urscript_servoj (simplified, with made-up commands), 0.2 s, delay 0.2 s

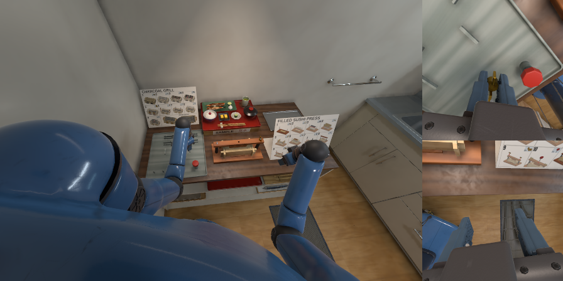R joints -4 15 118 0 -112 -36, 548 -179 1104, 36 3 -93, 61 -76 21, 64. L joints 20 14 94 0 -107 -45, 490 365 956, 0 0 -100, -43 -90 0, 17. Torso joints 800. Base. Head 24 54. Camera 97 30 1716, 54 24 -81, 41 -91 0
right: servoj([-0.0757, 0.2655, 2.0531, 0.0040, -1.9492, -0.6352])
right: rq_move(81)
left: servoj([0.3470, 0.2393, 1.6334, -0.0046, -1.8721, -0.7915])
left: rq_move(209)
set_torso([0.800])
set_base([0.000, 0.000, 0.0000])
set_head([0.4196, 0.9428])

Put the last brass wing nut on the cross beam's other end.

right: servoj([-0.0748, 0.2650, 2.0538, 0.0054, -1.9492, -0.6355])
left: servoj([0.1152, 0.3693, 1.5600, 0.0024, -1.9347, -0.7874])
left: rq_move(255)
set_base([0.000, 0.000, -0.0002])
